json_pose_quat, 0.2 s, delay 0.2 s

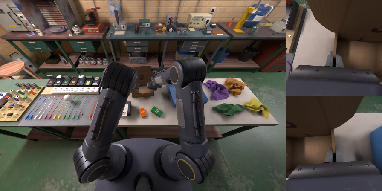R 596 -81 41, 44 5 -90, 11 -99 0, 8. L 576 98 42, 44 5 -90, 11 -99 0, 8. Base. Head 0 54. Camera 47 0 690, 59 0 -81, 0 -100 0
{"right": {"position": [0.596, -0.081, 0.041], "rotation": [0.014, -0.973, -0.054, -0.225], "gripper": 0.008}, "left": {"position": [0.576, 0.098, 0.042], "rotation": [0.014, -0.972, -0.055, -0.227], "gripper": 0.008}, "base": [0.000, 0.000, 0.000], "head": [0.001, 0.943]}

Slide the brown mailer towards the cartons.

{"right": {"position": [0.564, -0.086, 0.042], "rotation": [0.006, -0.973, -0.025, -0.228], "gripper": 0.022}, "left": {"position": [0.553, 0.095, 0.041], "rotation": [0.006, -0.974, -0.027, -0.225], "gripper": 0.022}, "head": [-0.001, 0.943]}
